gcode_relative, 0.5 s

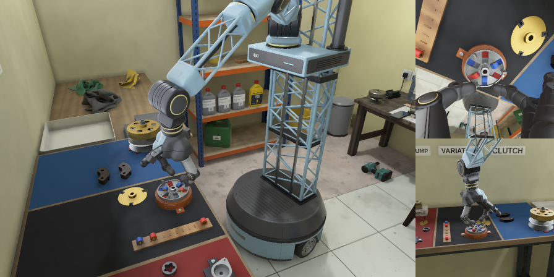R 811 306 73, -7 -13 -99, 29 -95 10, 28, tips 0 -29 158, 30 122 160, 0 23 160, -30 121 160. Camera 1139 996 616, -48 -74 -47, -83 55 -2

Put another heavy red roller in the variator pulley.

G91 G1 X3.8 Y62.2 Z1.7 A1.4 B-18.0 C-9.7 S24.9
M100 (thumb) 0.0 1.8 -0.2
M100 (ring) 0.0 0.7 -1.1
